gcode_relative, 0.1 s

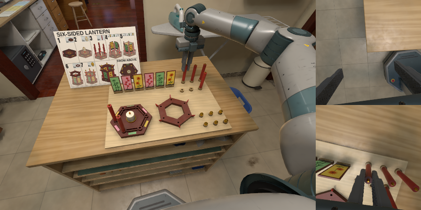R 716 -326 113, 0 0 -100, 0 -100 0, 16. L 409 443 228, 0 0 -100, 0 -100 0, 128. Base. Head -14 50. Camera 130 -18 575, 62 -16 -77, -25 -97 0

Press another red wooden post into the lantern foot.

T1 G91 G1 X-8.5 Y7.7 Z11.9 A0.0 B0.0 C0.0 S0.0
